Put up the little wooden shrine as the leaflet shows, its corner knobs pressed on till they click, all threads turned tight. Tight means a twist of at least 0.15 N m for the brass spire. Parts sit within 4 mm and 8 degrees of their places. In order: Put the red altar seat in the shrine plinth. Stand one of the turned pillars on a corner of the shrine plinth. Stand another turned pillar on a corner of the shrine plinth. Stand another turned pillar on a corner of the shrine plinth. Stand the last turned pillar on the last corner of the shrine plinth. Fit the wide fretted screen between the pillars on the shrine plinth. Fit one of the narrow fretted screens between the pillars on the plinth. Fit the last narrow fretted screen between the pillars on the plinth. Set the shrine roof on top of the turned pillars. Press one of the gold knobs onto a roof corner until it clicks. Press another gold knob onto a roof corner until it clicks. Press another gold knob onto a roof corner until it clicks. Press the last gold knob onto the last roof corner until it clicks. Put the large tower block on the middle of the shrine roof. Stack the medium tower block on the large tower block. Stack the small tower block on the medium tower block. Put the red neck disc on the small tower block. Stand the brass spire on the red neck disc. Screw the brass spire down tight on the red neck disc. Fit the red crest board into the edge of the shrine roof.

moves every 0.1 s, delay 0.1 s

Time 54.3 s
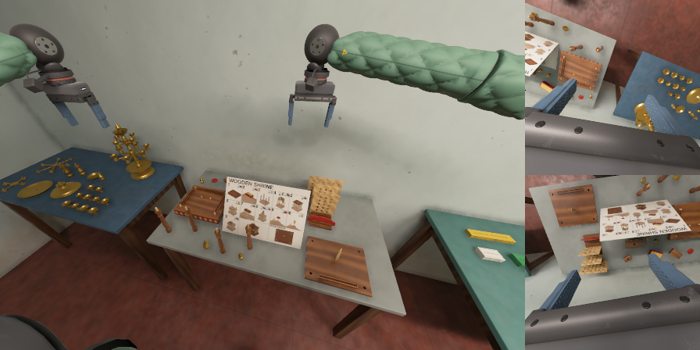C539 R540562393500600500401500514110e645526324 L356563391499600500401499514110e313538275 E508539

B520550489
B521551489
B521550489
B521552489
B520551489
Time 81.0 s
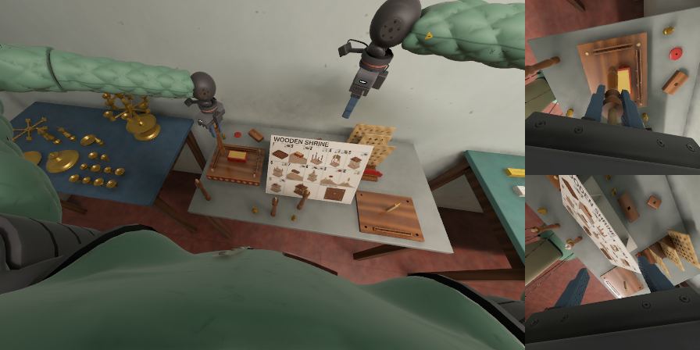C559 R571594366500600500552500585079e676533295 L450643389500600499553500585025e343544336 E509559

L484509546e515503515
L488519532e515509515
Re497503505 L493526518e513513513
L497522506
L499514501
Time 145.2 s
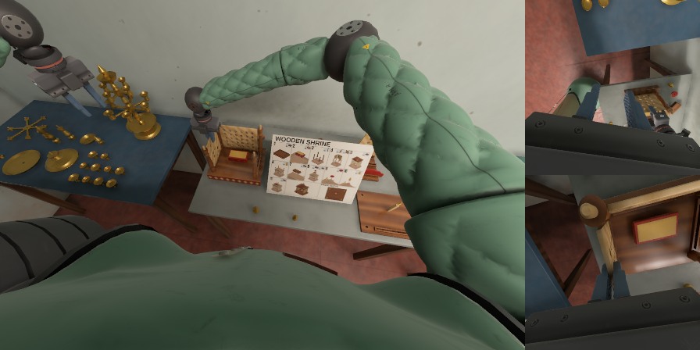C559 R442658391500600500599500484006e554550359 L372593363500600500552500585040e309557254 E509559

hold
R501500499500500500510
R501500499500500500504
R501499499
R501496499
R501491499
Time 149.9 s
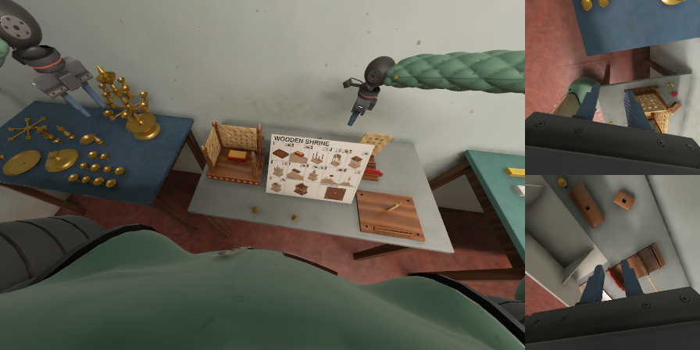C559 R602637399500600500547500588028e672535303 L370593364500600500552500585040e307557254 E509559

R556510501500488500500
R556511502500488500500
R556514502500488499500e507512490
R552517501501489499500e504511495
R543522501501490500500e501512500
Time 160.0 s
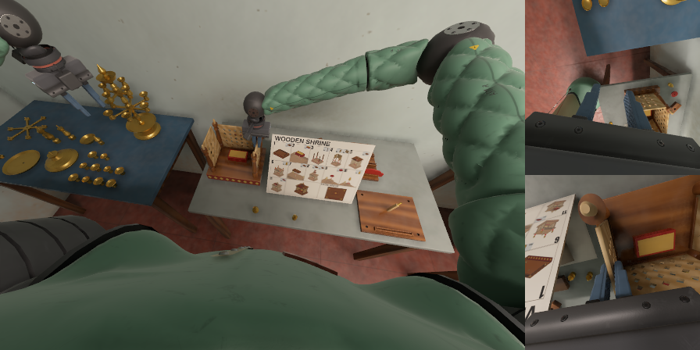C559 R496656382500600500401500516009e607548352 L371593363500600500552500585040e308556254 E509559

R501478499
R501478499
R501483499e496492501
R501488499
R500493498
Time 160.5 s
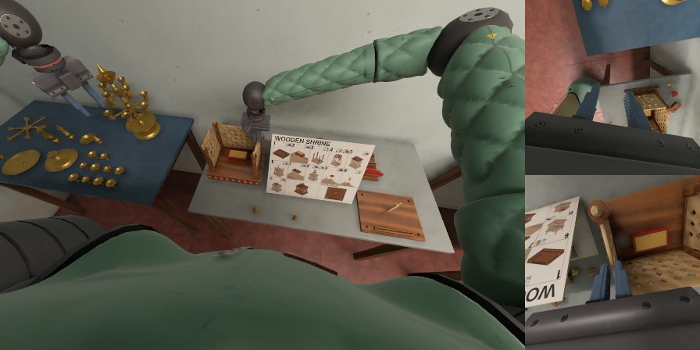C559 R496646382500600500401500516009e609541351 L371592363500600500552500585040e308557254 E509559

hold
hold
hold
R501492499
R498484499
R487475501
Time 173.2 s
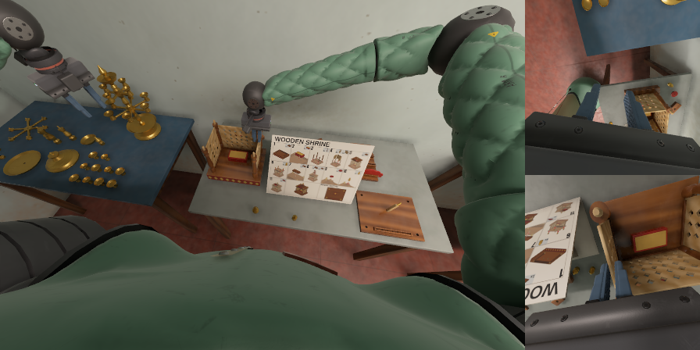C559 R496647381500600500401500516010e609542351 L371594363500600500552500585040e308557254 E509559

hold
hold
hold
R500498499500500500540
R500498499500500500540
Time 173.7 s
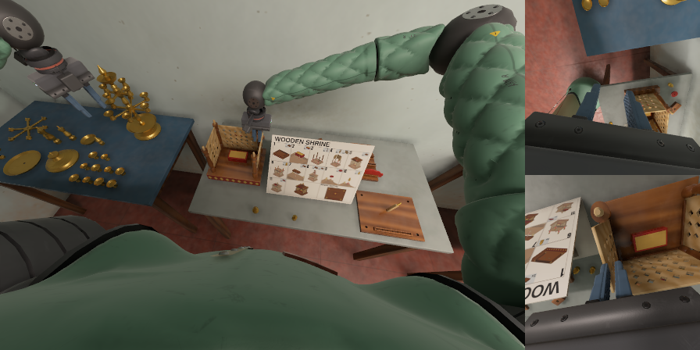C559 R496647381500600500401500516010e609542351 L371594363500600500552500585040e308557254 E509559

R501498499500500500540
R501499499500500500539
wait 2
R501498498
hold
R501501499
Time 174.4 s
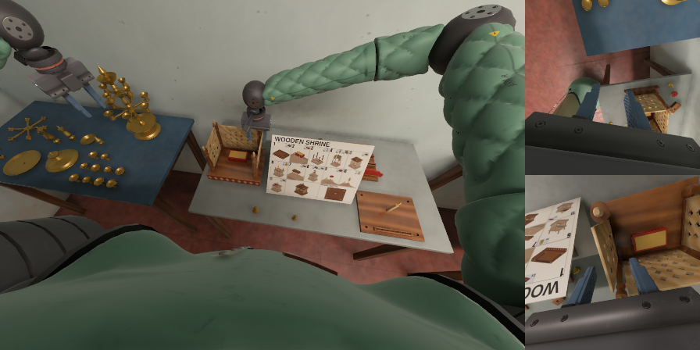C559 R496647381500600500401500516054e609542351 L371594363500600500552500585040e308557254 E509559

R501506499
R501512498500500501495
R500517498
R501517499501500500494
R501512500
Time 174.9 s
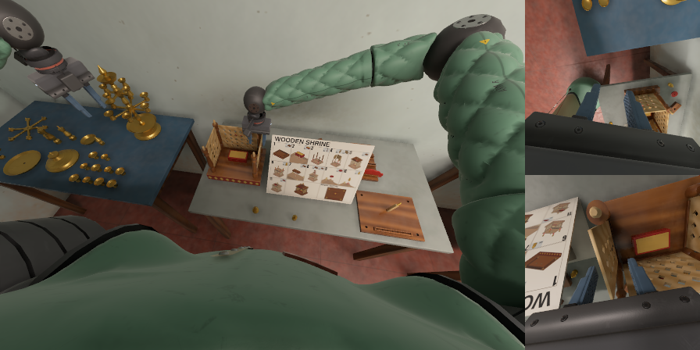C559 R496653381499600500401499516048e609546351 L371594363500600500552500585040e308557254 E509559

R501506499
hold
hold
R501499499500500500494
hold
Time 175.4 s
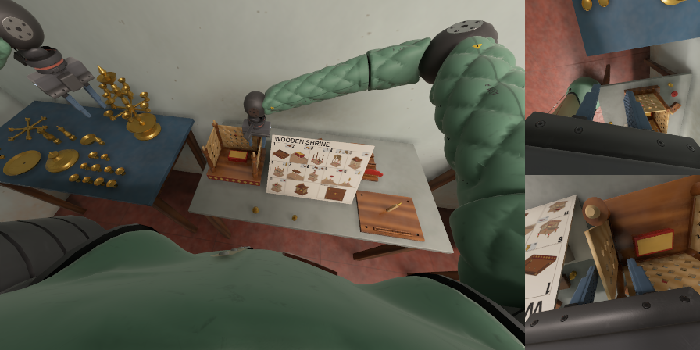C559 R496656382500600500401500516042e608548352 L371594363500600500552500585040e308557254 E509559

hold
R500498499500500500493
hold
hold
R501499498500500500494
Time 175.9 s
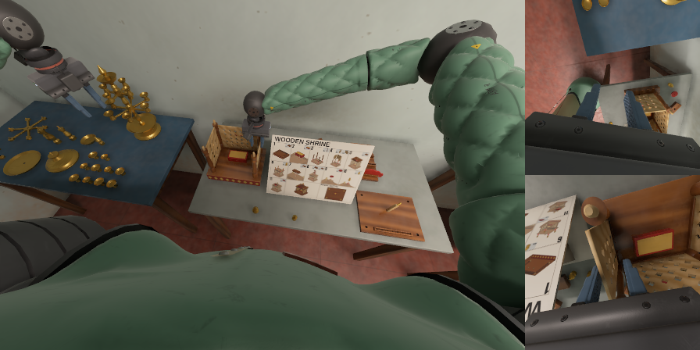C559 R496656382500600500401500516035e608548352 L371594363500600500552500585040e308557254 E509559

hold
R501499499500500500493
hold
R501499499
R501499498500500500494
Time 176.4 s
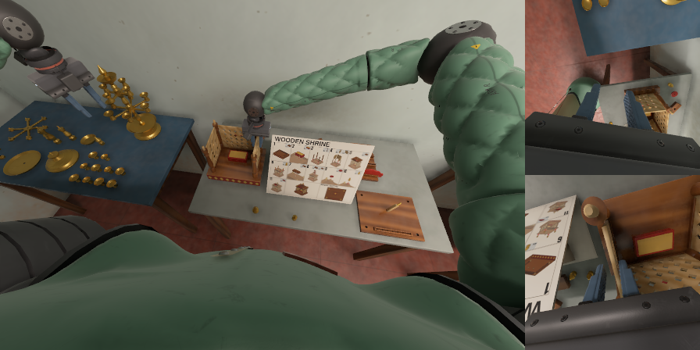C559 R496656382500600500401500516022e607548352 L371594363500600500552500585040e308557254 E509559

hold
R501498499500500500494
hold
R501499499
hold
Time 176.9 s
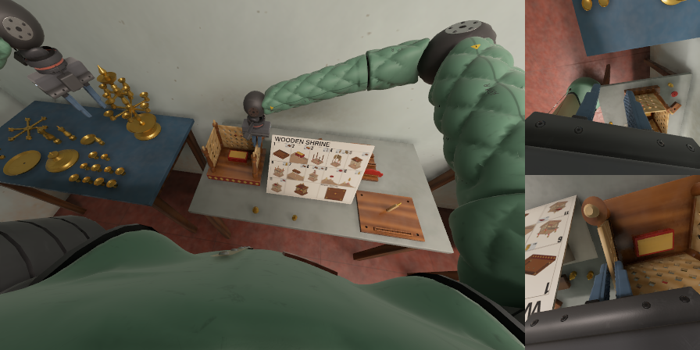C559 R496656382500600500401500516010e607548352 L371594363500600500552500585040e308557254 E509559

hold
R501498499
hold
hold
R501498498
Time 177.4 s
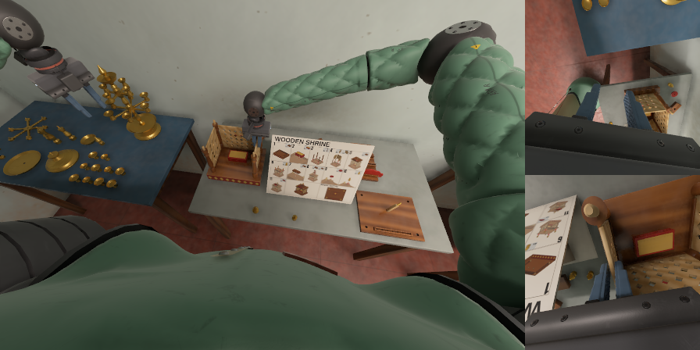C559 R496656382500600500401500516010e607548352 L371594363500600500552500585040e308557254 E509559

R501496498
R501494499
R501491499
R501488499
R501486499
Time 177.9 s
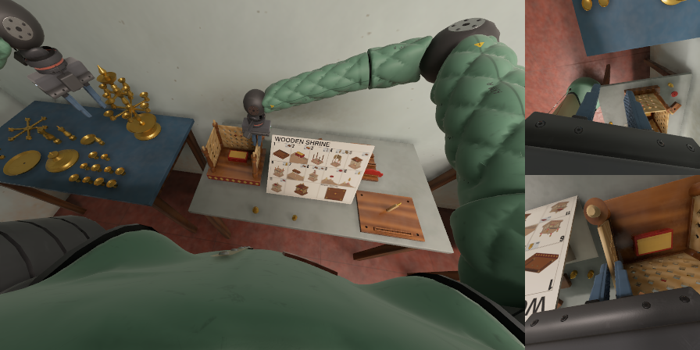C559 R496654381500600500401500516010e608547352 L371594363500600500552500585040e308557254 E509559

R501485499
R500487499
R500488499
R501492498
R501494498
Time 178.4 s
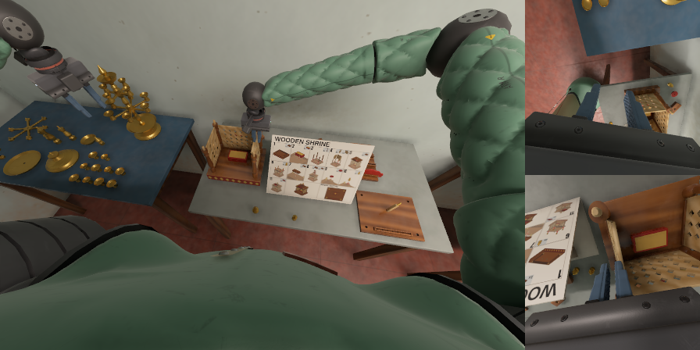C559 R496647382500600500401500516010e609544351 L371594363500600500552500585040e308557254 E509559

hold
hold
hold
R501498499501500501540
R501498499501500501540
R501498499500500500540
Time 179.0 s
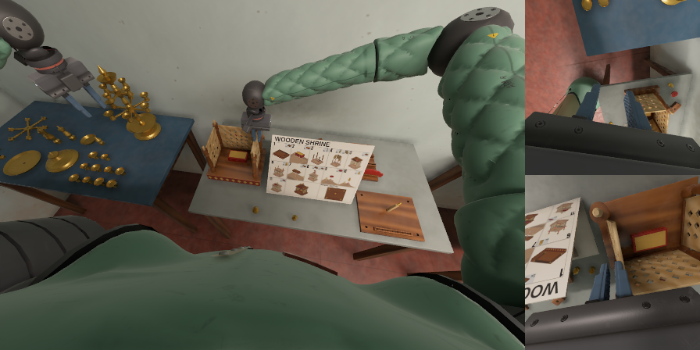C559 R496647381500600501401499516010e610543351 L371594363500600500552500585040e308557254 E509559

R501499499500500500539
hold
hold
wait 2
R501500498
R501503498e491502503
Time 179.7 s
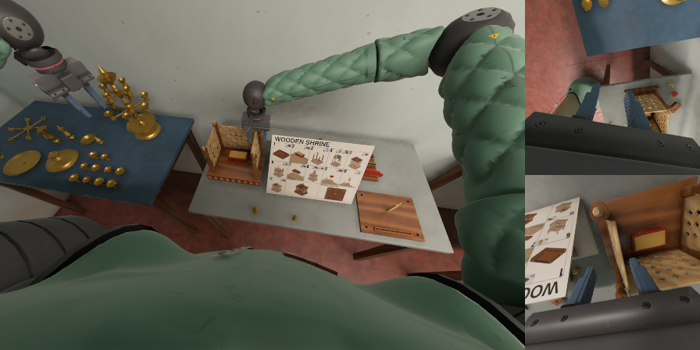C559 R496647382500600500401499516054e610543351 L371594363500600500552500585040e308557254 E509559

R501508499500500500496e492506503
R501514499
R501517499500500500495
R501518498
R501513499
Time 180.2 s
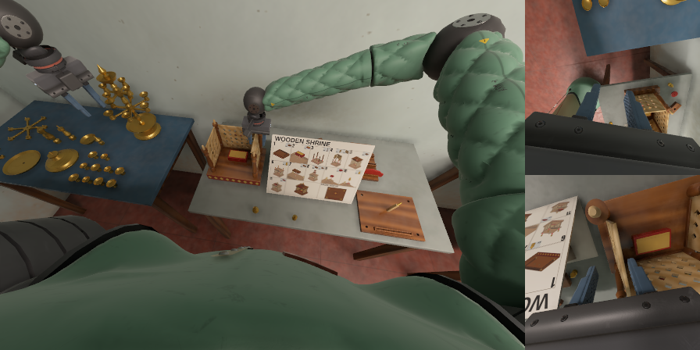C559 R496654381500600500401500516048e608547352 L371593363500600500552500585040e308556254 E509559

R501508499
R501503499
hold
hold
R501499499500500500491
hold
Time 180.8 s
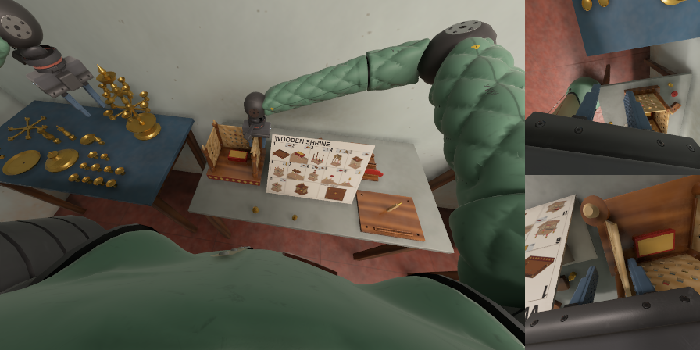C559 R496657382500600500401500516048e608548352 L371593363500600500552500585040e308557254 E509559

hold
hold
R501498498500500500491
hold
R501499499
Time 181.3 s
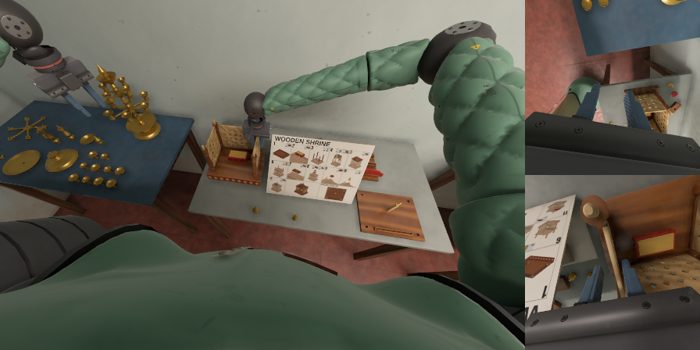C559 R496657381500600500401500516030e608548352 L371593363500600500552500585040e308557254 E509559

hold
R501499499500500500492
hold
hold
hold
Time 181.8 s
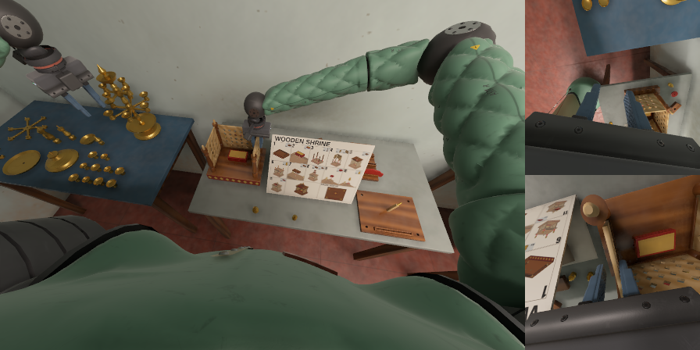C559 R496657382500600500401500516022e608548352 L371593363500600500552500585040e308556254 E509559

R500499498501500500491
hold
hold
hold
R501498499500500500494
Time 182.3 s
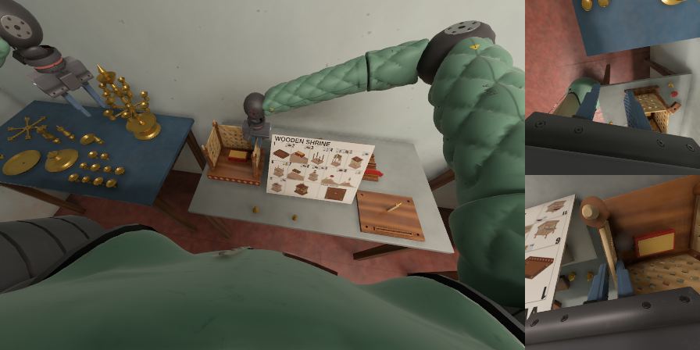C559 R496657381500600501401500516013e607548352 L371593363500600500552500585040e308557254 E509559

hold
R501499499
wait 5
R501499499
hold
hold
R501499499500500500503
hold
hold
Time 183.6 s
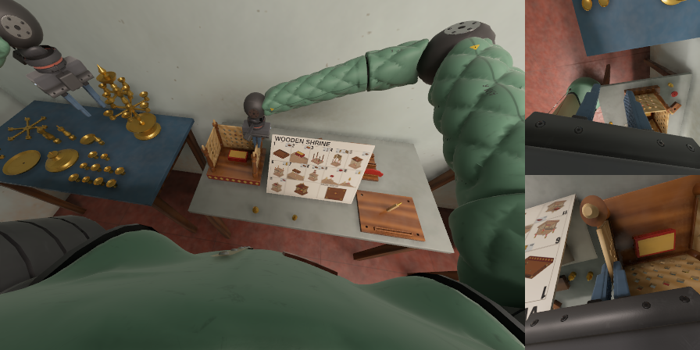C559 R496657382500600501401500516006e607548352 L371593363500600500552500585040e308556254 E509559

hold
R500496499
R500493499
R501488499
R501483498
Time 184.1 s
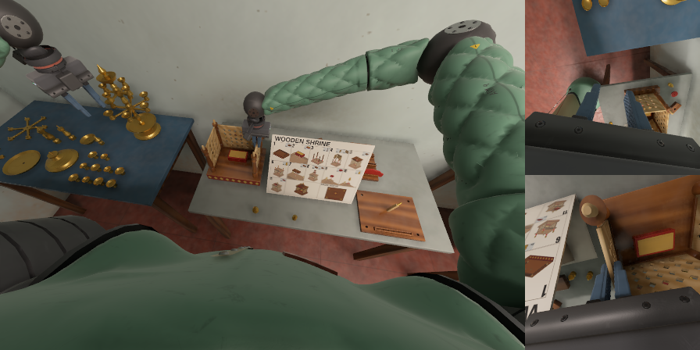C559 R496656382500600500401500516008e608547352 L371593363500600500552500585040e308556254 E509559

R501480499
R501480499
R501484499
R501489499
R501494498
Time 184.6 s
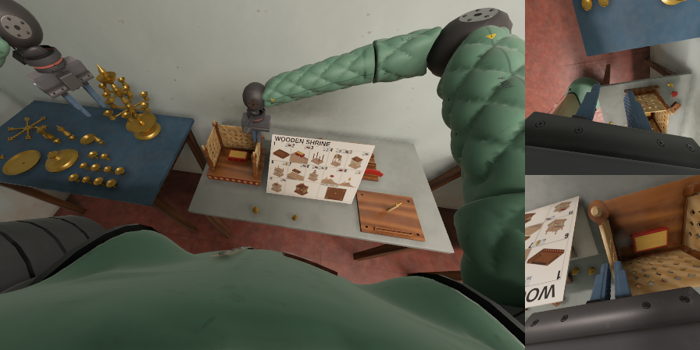C559 R496647382500600501401500516008e609543351 L371593363500600500552500585040e308556254 E509559

hold
hold
hold
hold
hold
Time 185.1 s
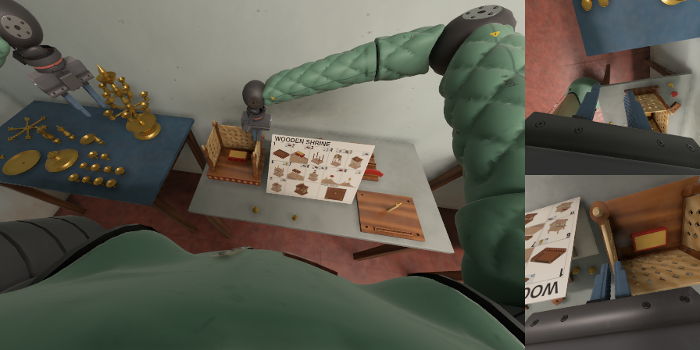C559 R496646382500600500401500516008e609542351 L371593363500600500552500585040e308557254 E509559

R500491499
R501483499e496493501
R504474498500501500500e500485499
R510471495500503500500
R525474489500507500500
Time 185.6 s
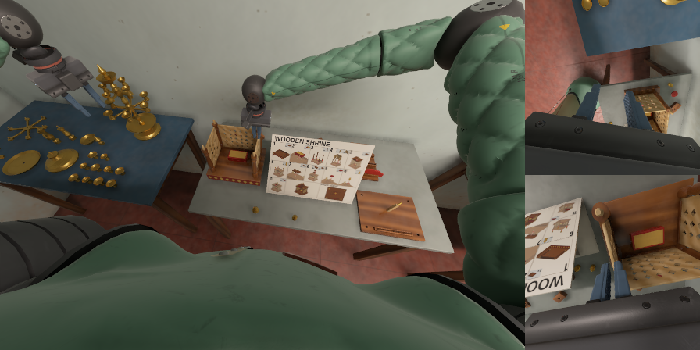C559 R496639381500600500401500517008e612536350 L371593363500600500552500585040e309557254 E509559

R541480483500512500500
R550489480500514501500
R553494478500515500505e544496477
R554498477499515500500e543497475
R552500478499514500500e540498474
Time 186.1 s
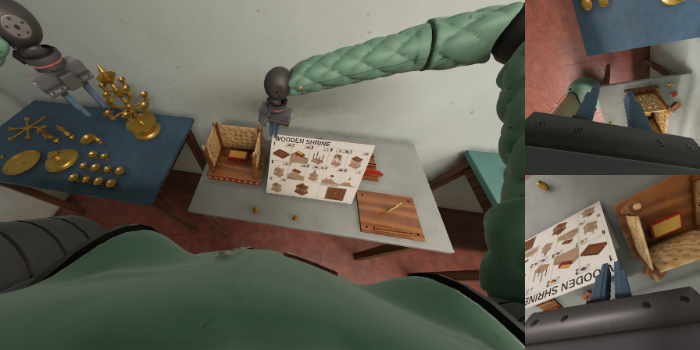C559 R518632372500600501408499538012e635531337 L371593363500600500552500585040e308556254 E509559

R552502478500515500500e541501471
R551503478500515499503e540503470
R552504479500514499500e539504468
R553506479499514500504e539505465
R554507478500515500500e538506462
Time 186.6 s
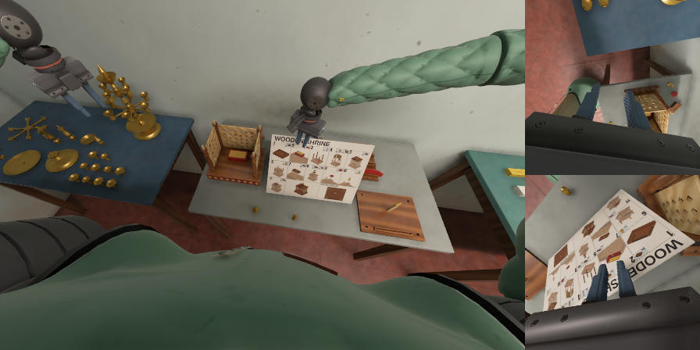C559 R543634363500600501419500559016e653531323 L370593364500600500552500585040e308557254 E509559

R553507478500515500504e535507461
R553508477500515500500e536507457
R553508477500515500504
R552509478500514499500
R552509479499514499504
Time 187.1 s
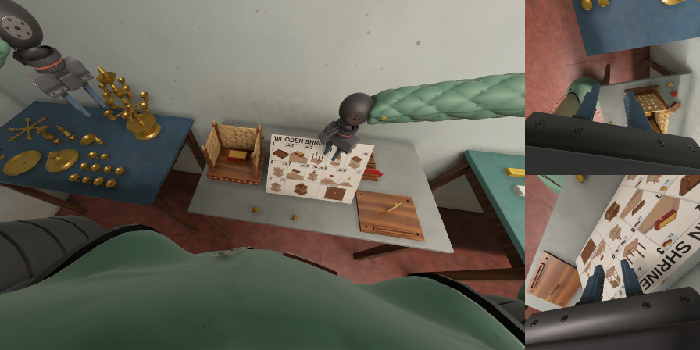C559 R572639351500600501440499580028e678536294 L370593364500600500552500585040e307557254 E509559

R553511479499515500500e528509450
R552511478500515500500
R551512478500514500500e524518445
R552513479500514499504e521525444
R553514478500515499500e517519445
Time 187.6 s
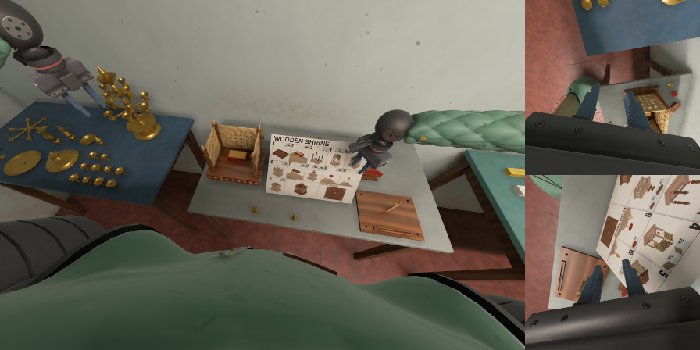C559 R599645340500600500463500593036e692544263 L370593364500600500552500585040e307557255 E509559

R552514479500515500500
R551515479500515500500
R551517479500514500500
R551519479500514499500
R550520479500514499500
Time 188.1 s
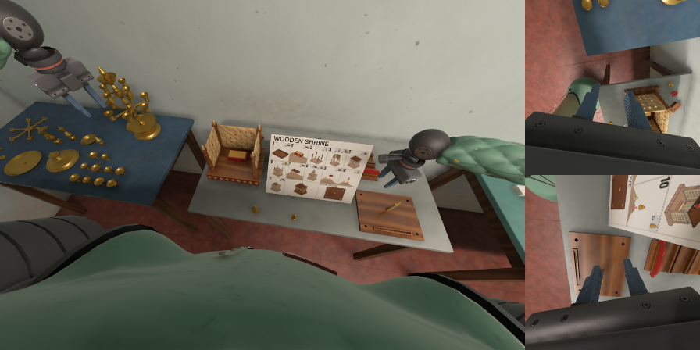C559 R623653331500600500487500599036e696549240 L370593364500600500552500585040e307557255 E509559

R548522480500514500500
R545525481500514500500
R536528485500512500500
R525529489500509499500
R512523495
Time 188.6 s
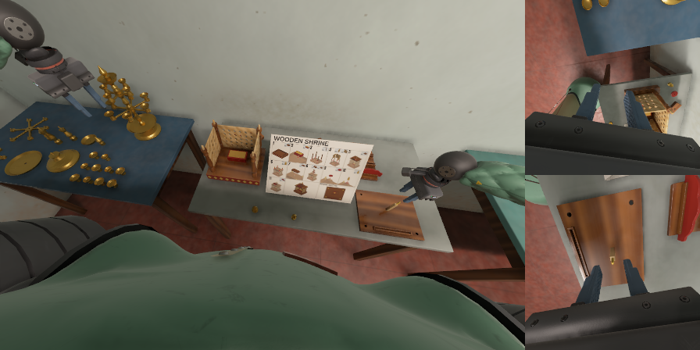C559 R648667321500600500513501599036e697554221 L370593365500600500552500585040e307556256 E509559

R504516498
R500507499501500500500
hold
hold
hold
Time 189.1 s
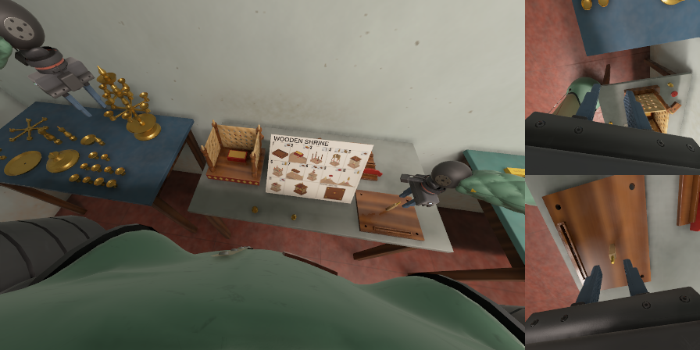C559 R650674320500600500515500599036e697554222 L370593365500600500552500585040e307557255 E509559

hold
hold
R499499500
R499499501
hold
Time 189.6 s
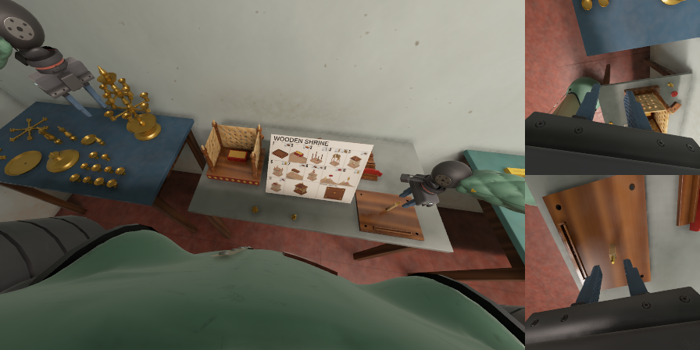C559 R650673320500600500515500599036e697554222 L370593365500600500552500585040e307556256 E509559

R500499499
hold
hold
R500505499
R500514499
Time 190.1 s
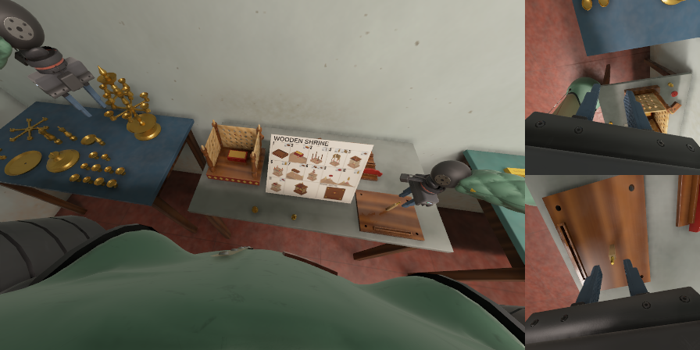C559 R649674321500600500515500599036e697554223 L370593365500600500552500585040e307556256 E509559

R500526499
R499535499e499511523
R499538499
R500535499
R501524499
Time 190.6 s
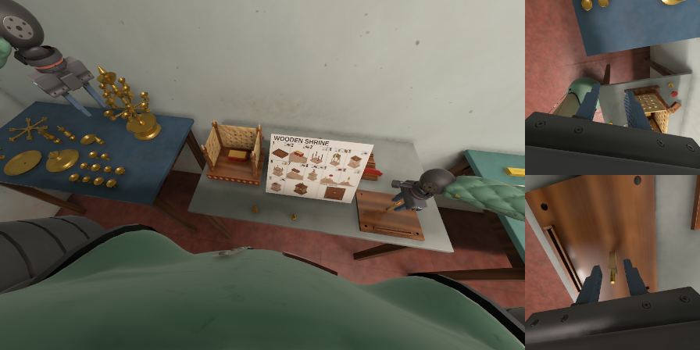C559 R649687321500600500515500599036e697557231 L370593365500600500552500585040e307556256 E509559

R500514498
R500505498
R500501499
hold
R500499500500500500464
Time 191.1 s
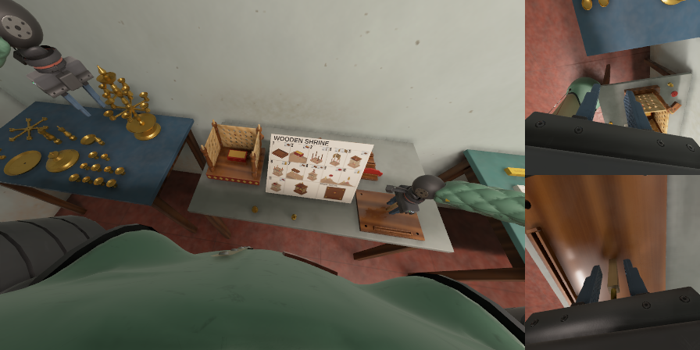C559 R649695320500600500515500599036e696560235 L369593364500600500552500585040e307557256 E509559

hold
hold
hold
hold
hold
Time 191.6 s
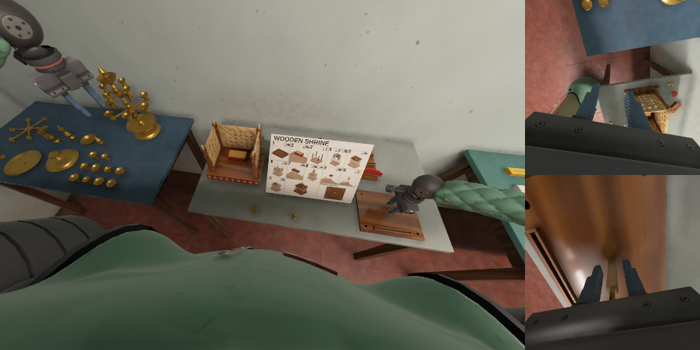C559 R649695321500600500515500599022e696560235 L370593365500600500552500585040e307556256 E509559

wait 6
R500499498
hold
hold
hold
R500491498
R500481498
